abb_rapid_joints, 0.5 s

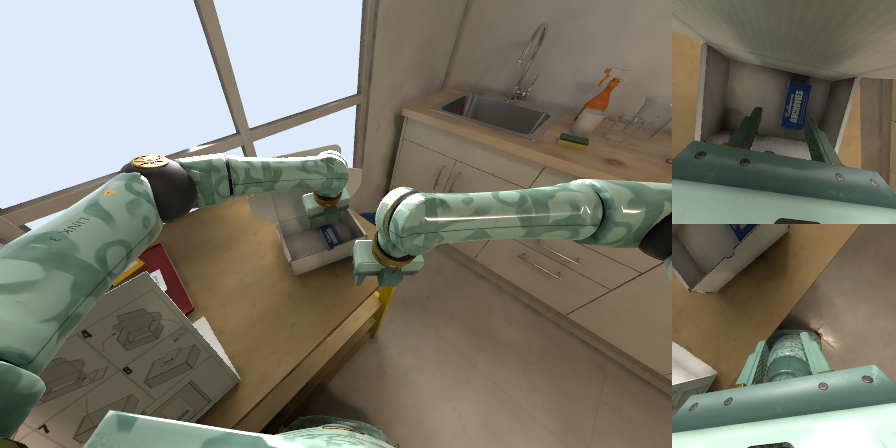R joints 94 26 -98 119 102 -90 111, 389 -38 968, 13 14 -98, 19 -97 -11, 45. L joints 89 14 -101 70 98 -90 116, 593 95 916, 24 13 -96, 48 -88 0, 59. Torso joints 350. Base. Camera 141 8 1387, 68 8 -73, 11 -99 0
T_ROB_R: MoveAbsJ [93.7,26.0,-98.4,119.4,101.6,-90.2,111.5], vmax, fine, tool0;
T_ROB_R: g_MoveTo 45.0;
T_ROB_L: MoveAbsJ [89.3,13.6,-100.6,69.8,98.0,-90.1,116.2], vmax, fine, tool0;
T_ROB_L: g_MoveTo 59.2;
Set_torso [350.3];
Set_base [0.0,0.0,0.0];

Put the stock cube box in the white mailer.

T_ROB_R: MoveAbsJ [93.8,25.9,-98.4,119.4,101.6,-90.3,111.6], vmax, fine, tool0;
T_ROB_L: MoveAbsJ [92.0,40.3,-101.5,104.8,105.0,-92.4,116.9], vmax, fine, tool0;
Set_base [0.0,0.1,0.0];
